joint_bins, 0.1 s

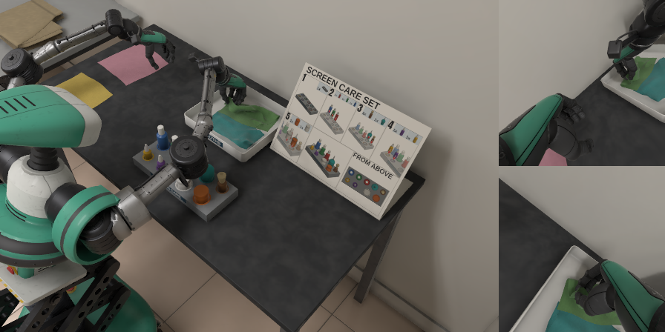R joints 123 13 -86 48 73 -75 40, 780 -81 49, -8 3 -100, 99 -6 -8, 0, tips 16 42 123, 21 56 125, 4 55 124, -13 52 122, -28 54 109. L joints 129 43 -82 83 85 -68 27, 705 146 145, 8 -12 -99, -95 29 -11, 40, tips 14 -19 124, 21 -74 126, 4 -74 125, -13 -75 122, -28 -76 109. Torso joints 60. Base. Camera -159 -912 1124, 52 41 -75, 62 -78 1

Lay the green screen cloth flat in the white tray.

127 129 128 129 129 127 128 0 128 128 128 128 128 128 128 128 128 128 128 128 128 128 128 128 128 128 128 128 128 128 105 128 128 128 128 128 128 128 128 128 128 128 128 128 128 128 128 128 128 128
